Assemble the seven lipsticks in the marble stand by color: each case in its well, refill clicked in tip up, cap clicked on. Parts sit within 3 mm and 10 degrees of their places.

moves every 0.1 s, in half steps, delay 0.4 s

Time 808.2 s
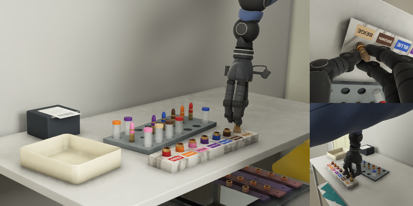C514 R562601622492599485453483413000t500490675i515516678m485500674e641476704

hold
hold
R501504497
R501510497
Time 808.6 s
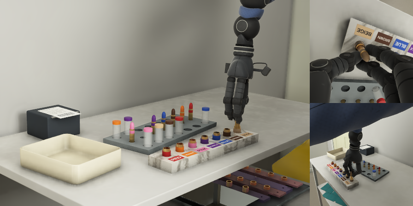C514 R562598622492599486453483413000t500490675i515516678m485500674e641474704

R501512497t500520490i500474488
R501508497
R501506497
R501506497
hold
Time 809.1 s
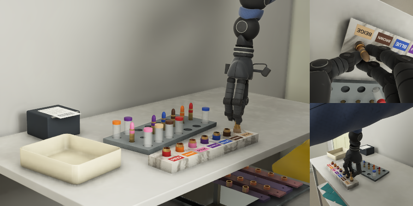C514 R562600622492599486453484413000t500490675i515516678m485500674e641475704

R501506497
hold
hold
R501508497
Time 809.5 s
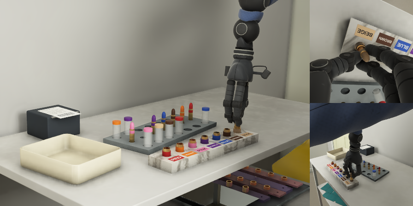C514 R562601622492599486453483413000t500490675i515516678m485500674e641476704

R501510497
hold
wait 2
R501504497
R501500497
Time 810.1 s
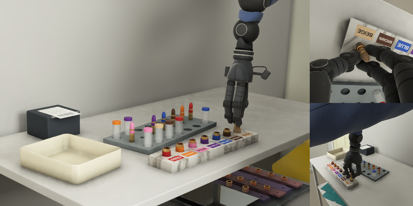C514 R562601622492599485453483413000t500490675i515515678m485500674e640476704

R501496497
R501492497
R501488497
R501486497
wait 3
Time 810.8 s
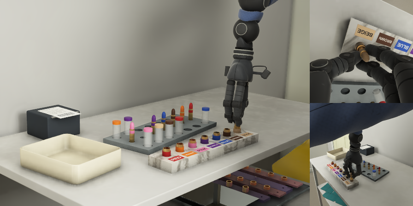C514 R562601622492599485453483413000t500490675i515515678m485500674e641476704

R501504497t500515493i500480491m500494496
R501508497t500505498i500493498m500498499e498504501
R501508497t500499500i500501500m500501500
Rt500498500i500502500m500502500
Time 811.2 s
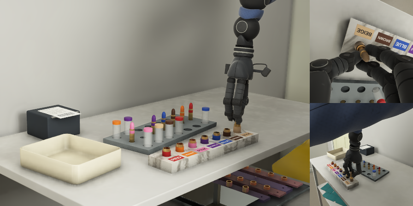C514 R562599622492599486453483413000t500490675i515515678m485500674e641475704

R501500497t500497500i500503500m500503500
R501498497t500496500i500503500m500504500
R501482497t500491500i500506499m500514502
R497464499t500493500i500503499m500515503
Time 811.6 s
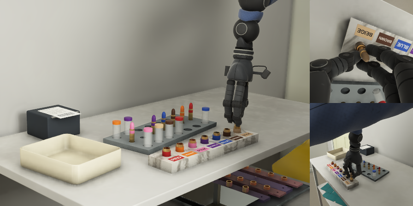C514 R562601622492599486453484413000t500488675i515517679m485501674e640475704

R481454507t500495501i500501500m500513503
R461456517500498500500i500499500m500507502
R434468530500496500500e485482488
R413480538500496500500i500499500m500502501
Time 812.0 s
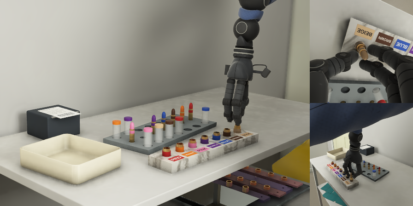C514 R562599622492599486453483413012t500481675i515522678m485510675e641475704

R406490542500496500500
R404496543500496500500e455506485
R406496545501496502500e453502482
R404496543499496503500e452504480
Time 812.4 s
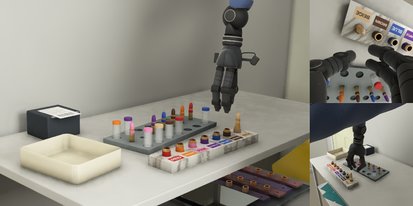C514 R552591627492599485455483413020t500478676i515522678m485519677e640470702

R410496540499496503500e452506480
R417500538
R440504528502498503500
R463510516
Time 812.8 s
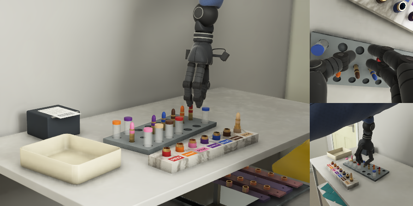C514 R532591637493598484457483411020t500478676i515521678m485520678e630470698

R484506505
hold
hold
hold
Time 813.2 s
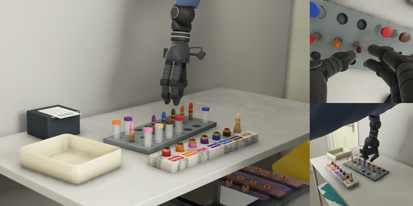C514 R516592644493598483459482411020t500478676i515521678m485520678e621471694

R501508497
R502520499
R502532499
R501534497e489520502
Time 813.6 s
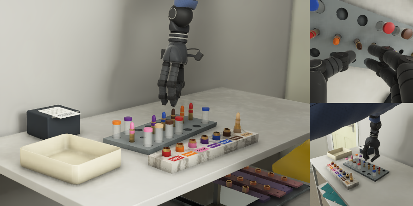C514 R515593645492598483459482411020t500478676i515521678m485520678e620472694

R501534497e488518500
R502528496
R502520496
R501510497
